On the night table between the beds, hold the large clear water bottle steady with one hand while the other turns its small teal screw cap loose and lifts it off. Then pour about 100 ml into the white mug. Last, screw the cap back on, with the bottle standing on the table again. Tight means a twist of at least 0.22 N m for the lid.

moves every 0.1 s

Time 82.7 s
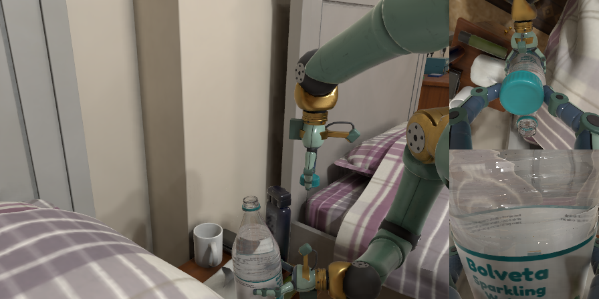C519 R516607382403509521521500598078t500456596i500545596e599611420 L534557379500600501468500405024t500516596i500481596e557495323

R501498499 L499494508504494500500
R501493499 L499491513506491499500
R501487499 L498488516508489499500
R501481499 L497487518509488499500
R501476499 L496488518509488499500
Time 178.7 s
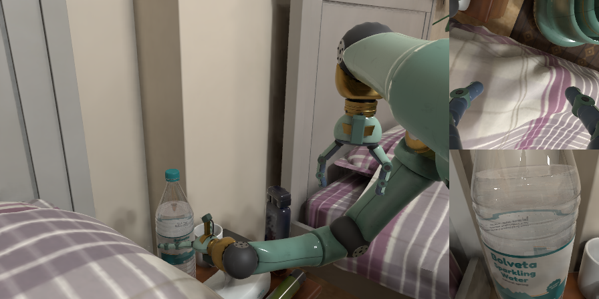C519 R477605417430509571571500570083t500432584i500567585e566605409 L541549356500600500593500464061t500536596i500465597e545517293

R518480485
R519478484
R520475482
R520474481
R517477483
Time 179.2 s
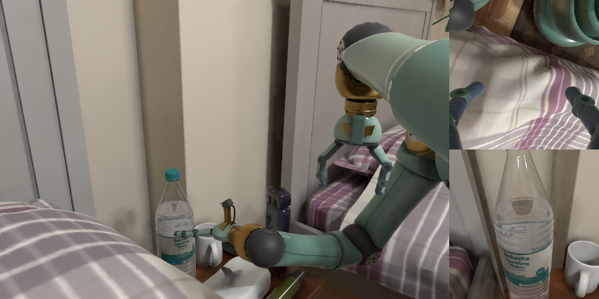C519 R488592408430509571571500570083t500432584i500567585e571608406 L541549356500600500593500464061t500536596i500465597e545517293

R513483487e497499495
R508491493
R503497497
hold
hold
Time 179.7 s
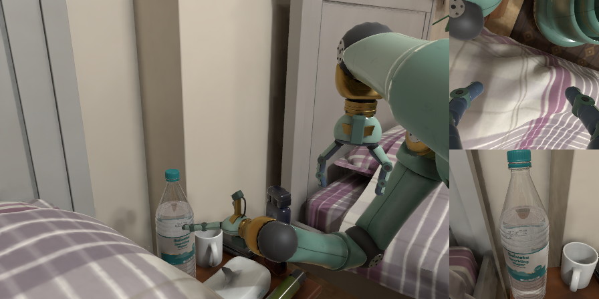C519 R491587405430509571571500570083t500432584i500567585e571608405 L541549356500600500593500464061t500536596i500465597e545517293

hold
hold
R500501500
hold
R500501499
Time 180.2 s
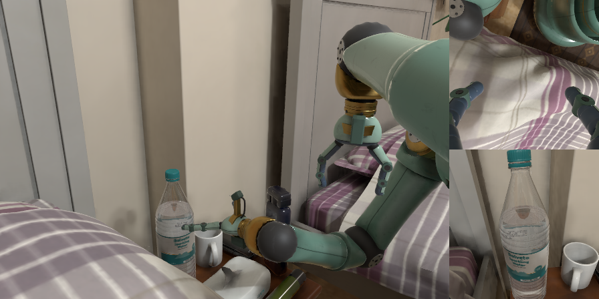C519 R491587405430508571571500570083t500432584i500567585e571608405 L541549356500600500593500464061t500536596i500465597e545517293

hold
hold
hold
hold
hold
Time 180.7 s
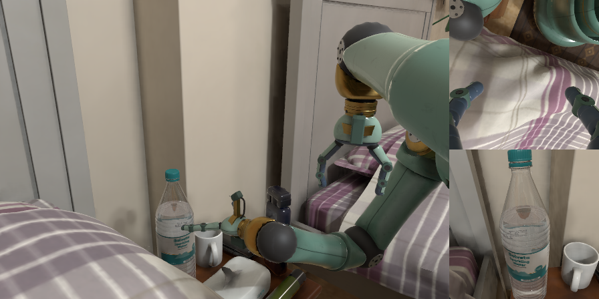C519 R491588405430508571571500570083t500432584i500567585e571608405 L541549356500600500593500464061t500536596i500465597e545517293

hold
hold
hold
hold
hold
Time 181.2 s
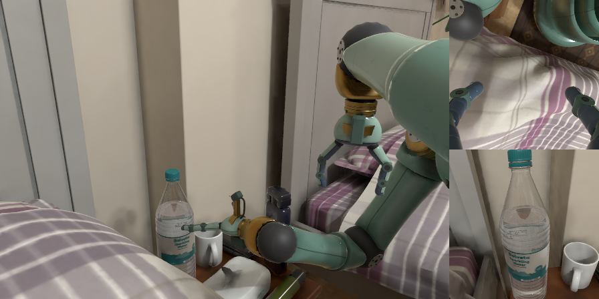C519 R491588405430508571571500570083t500432584i500567585e571608405 L541549356500600500593500464061t500536596i500465597e545517293

hold
hold
hold
hold
hold
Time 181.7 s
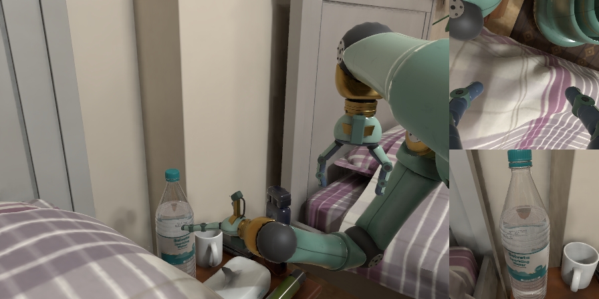C519 R491588405430508571571500570083t500432584i500567585e571608405 L541549356500600500593500464061t500536596i500465597e545517293

hold
hold
hold
hold
hold
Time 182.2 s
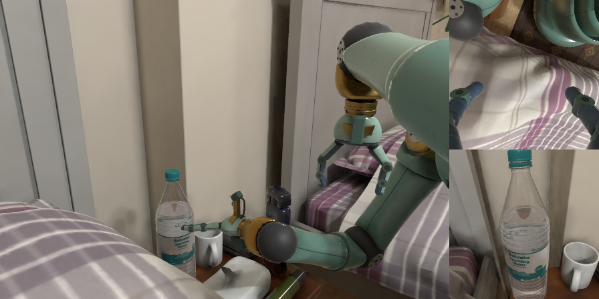C519 R491588405430508571571500570083t500432584i500567585e571608405 L541549356500600500593500464061t500536596i500465597e545517293

hold
hold
hold
hold
hold
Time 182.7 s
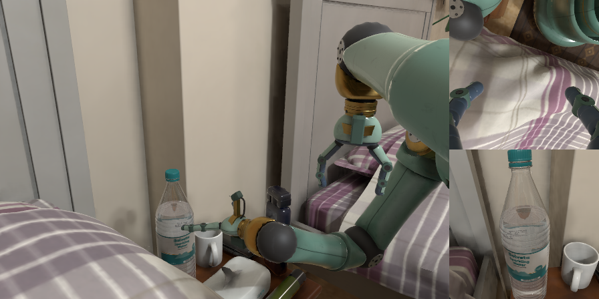C519 R491588405430508571571500570083t500432584i500567585e571608405 L541549356500600500593500464061t500536596i500465597e545517293

hold
hold
hold
hold
hold
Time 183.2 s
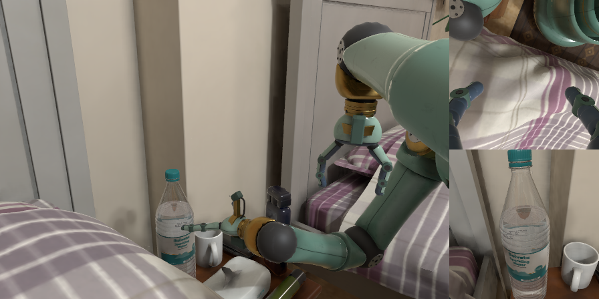C519 R491588405430508571571500570083t500432584i500567585e571608405 L541549356500600500593500464061t500536596i500465597e545517293

hold
hold
hold
hold
hold
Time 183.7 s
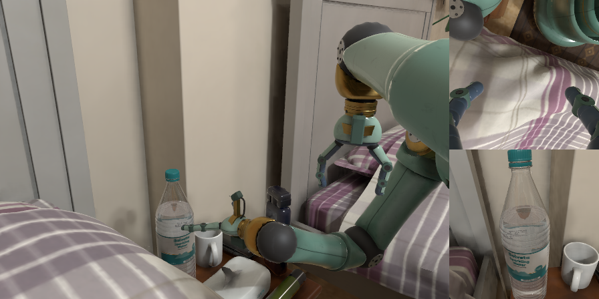C519 R491588405430508571571500570083t500432584i500567585e571608405 L541549356500600500593500464061t500536596i500465597e545517293

hold
hold
hold
hold
hold
